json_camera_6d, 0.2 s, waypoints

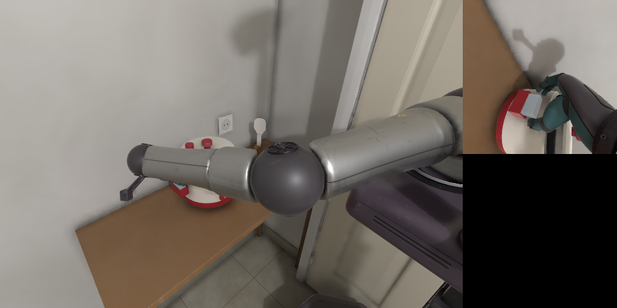R -187 79 756, 47 46 75, -65 -39 65, 59, tips 15 9 125, 24 83 126, 6 83 125, -10 42 58, -22 41 52. Camera 1401, -1 -85 -53
{"arm": {"position": [-0.187, 0.079, 0.756], "rotation": [-0.592, 0.797, -0.121, -0.654, -0.386, 0.651], "gripper": 0.059, "thumb": [0.015, 0.009, 0.125], "index": [0.024, 0.083, 0.126], "middle": [0.006, 0.083, 0.125], "ring": [-0.010, 0.042, 0.058], "little": [-0.022, 0.041, 0.052]}}

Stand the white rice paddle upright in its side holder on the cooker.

{"arm": {"position": [-0.190, 0.041, 0.723], "rotation": [-0.593, 0.796, -0.121, -0.654, -0.388, 0.649], "gripper": 0.058, "thumb": [0.015, 0.011, 0.125], "index": [0.024, 0.081, 0.126], "middle": [0.006, 0.081, 0.125], "ring": [-0.010, 0.040, 0.065], "little": [-0.021, 0.039, 0.059]}}
